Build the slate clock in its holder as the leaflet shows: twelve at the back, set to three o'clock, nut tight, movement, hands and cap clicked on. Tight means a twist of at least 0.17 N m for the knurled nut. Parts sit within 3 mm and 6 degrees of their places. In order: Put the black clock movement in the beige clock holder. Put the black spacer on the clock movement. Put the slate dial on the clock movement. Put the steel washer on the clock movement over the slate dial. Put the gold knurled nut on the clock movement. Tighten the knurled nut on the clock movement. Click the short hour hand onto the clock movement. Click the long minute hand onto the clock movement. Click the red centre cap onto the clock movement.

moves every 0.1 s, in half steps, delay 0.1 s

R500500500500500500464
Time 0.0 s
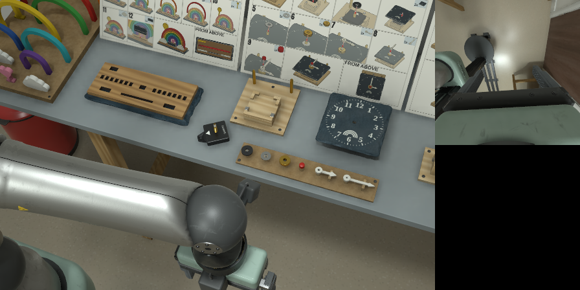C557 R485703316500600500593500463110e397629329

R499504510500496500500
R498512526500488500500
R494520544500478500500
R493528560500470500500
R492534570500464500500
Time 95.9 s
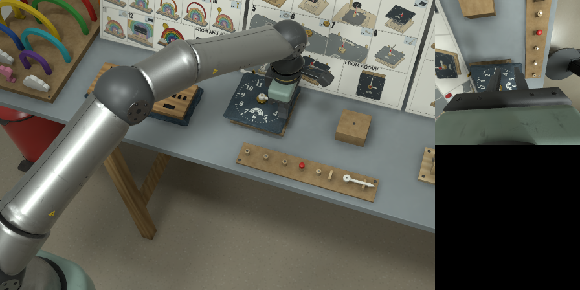C557 R518765435500600500462500407029e447680386

R566504425
R566504425
R564504425
R564508425
R562514429
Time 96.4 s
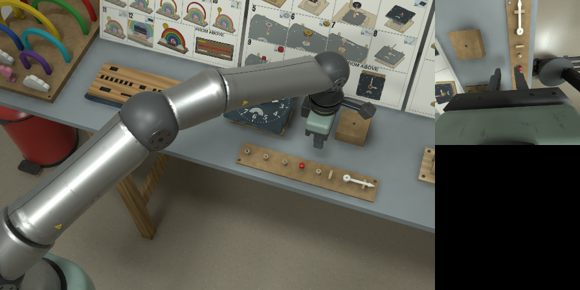C557 R536766414500600500463500407029e458687376

R551528444
R536540459500498498500
R520540478
R509534491
R502522498
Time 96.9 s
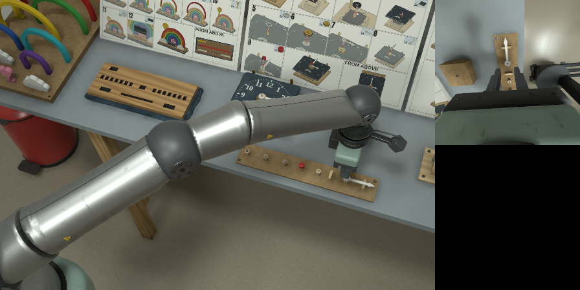C557 R546775402500600500464500407029e464697371

R502512500
hold
R500502500
hold
hold
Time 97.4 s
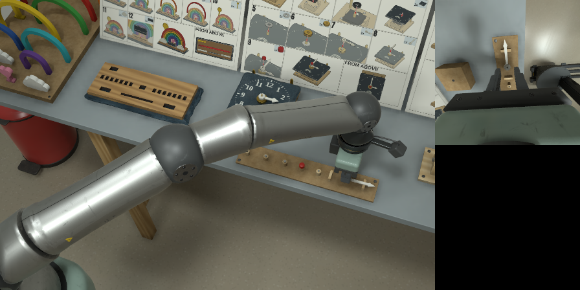C557 R546777402500600500464500407029e464697371

hold
R500510500
R500520500
R500526500500502502500
R500524500
R500518500
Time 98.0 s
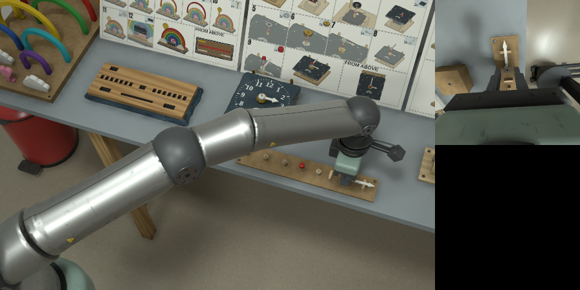C557 R546782402500600500463500407029e465701371

R500510500
hold
R500502500
R500500500500500498471
hold
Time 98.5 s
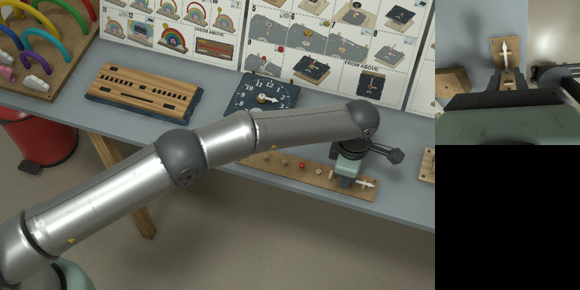C557 R546783402500600500463500407015e465701371

hold
hold
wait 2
R500482500
R498460502500498500500
R489438511500490500500
